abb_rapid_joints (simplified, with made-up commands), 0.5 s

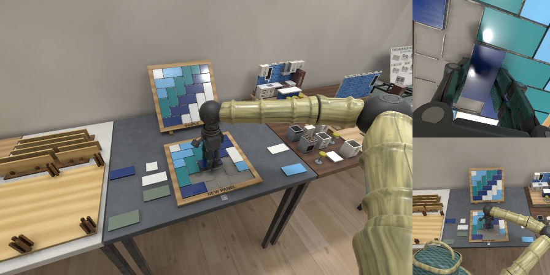R joints 97 46 77 113 -88 -81 -30, 678 -152 51, 0 0 -100, 99 11 0, 47. Torso joints 623. Base. Camera 134 -19 623, 76 -16 -63, -21 -98 0
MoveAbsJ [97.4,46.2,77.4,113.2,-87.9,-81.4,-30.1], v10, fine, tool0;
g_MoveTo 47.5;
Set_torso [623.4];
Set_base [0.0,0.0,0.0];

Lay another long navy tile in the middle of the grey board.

MoveAbsJ [97.1,46.0,76.8,113.1,-88.4,-80.8,-30.0], v20, fine, tool0;
g_MoveTo 37.7;
